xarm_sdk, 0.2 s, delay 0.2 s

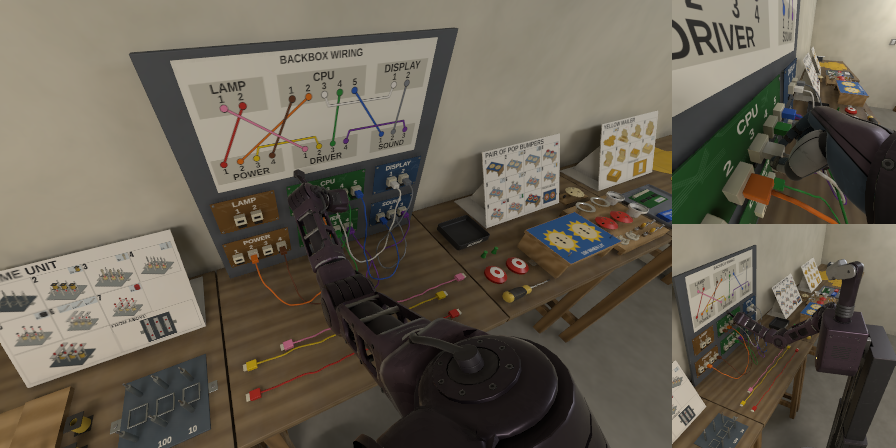R 612 -458 1118, 58 -26 -77, -36 -93 5, 7, tips 13 27 104, 13 55 106, 5 37 53, -9 36 47, -18 35 43. Base. Head -40 43. Camera 115 -57 1628, 56 -47 -68, -64 -77 0
arm.set_servo_cartesian([612.4, -457.8, 1118.4, 176.4, -39.2, -19.0])
arm.set_gripper_position(72)
arm.move_thumb(12.8, 26.7, 103.6)
arm.move_index(12.6, 54.8, 105.7)
arm.move_middle(5.4, 37.4, 52.8)
arm.move_ring(-8.9, 35.8, 47.1)
arm.move_little(-18.4, 35.3, 42.6)
base.move(0.0, 0.0, 0.0)
head.move(-39.9, 43.1)

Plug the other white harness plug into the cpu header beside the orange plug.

arm.set_servo_cartesian([596.1, -452.1, 1125.0, 176.5, -39.2, -19.0])
arm.set_gripper_position(196)
arm.move_thumb(12.7, 18.2, 103.3)
arm.move_index(12.4, 62.7, 104.7)
arm.move_middle(5.4, 37.4, 57.8)
arm.move_ring(-8.9, 33.8, 52.1)
arm.move_little(-18.4, 34.3, 45.6)
base.move(-0.2, -0.1, 0.0)
